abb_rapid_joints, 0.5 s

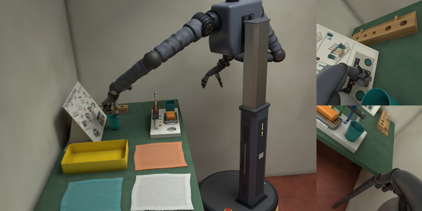R joints -21 29 -40 132 4 -60 4, 249 -59 141, 0 0 -100, 71 70 0, 96, tips 15 -12 123, 21 106 124, 4 106 125, -13 107 122, -28 104 102. L joints 22 67 -52 59 115 -23 -44, 478 583 95, 0 0 -100, -100 7 0, 85, tips 15 4 124, 24 -97 126, 6 -97 125, -10 -40 66, -21 -39 60. Torso joints 898. Base. Camera -1152 1571 906, 71 -59 -38, -66 -75 -7
T_ROB_R: MoveAbsJ [-21.1,29.2,-40.2,131.8,4.1,-60.0,4.4], vmax, fine, tool0;
T_ROB_R: g_MoveTo 96.0;
T_ROB_R: Set_thumb [15.0,-12.0,123.1];
T_ROB_R: Set_index [21.1,105.7,124.2];
T_ROB_R: Set_middle [4.0,106.3,125.3];
T_ROB_R: Set_ring [-12.5,106.7,121.6];
T_ROB_R: Set_little [-28.1,104.4,102.2];
T_ROB_L: MoveAbsJ [21.8,66.9,-52.2,58.8,115.4,-22.8,-44.3], vmax, fine, tool0;
T_ROB_L: g_MoveTo 85.5;
T_ROB_L: Set_thumb [14.7,3.7,124.4];
T_ROB_L: Set_index [23.8,-96.8,125.6];
T_ROB_L: Set_middle [6.3,-96.6,125.3];
T_ROB_L: Set_ring [-9.9,-39.8,66.0];
T_ROB_L: Set_little [-21.5,-39.1,59.6];
Set_torso [898.0];
Set_base [0.0,0.0,0.0];

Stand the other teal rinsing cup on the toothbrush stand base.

T_ROB_L: MoveAbsJ [20.6,62.0,-49.1,52.7,117.2,-23.7,-50.7], vmax, fine, tool0;
T_ROB_L: g_MoveTo 85.1;
T_ROB_L: Set_index [23.7,-96.6,125.6];
T_ROB_L: Set_middle [6.3,-96.8,125.3];
T_ROB_L: Set_ring [-9.9,-39.9,65.5];
T_ROB_L: Set_little [-21.4,-39.5,58.9];
Set_base [0.1,0.0,0.0];
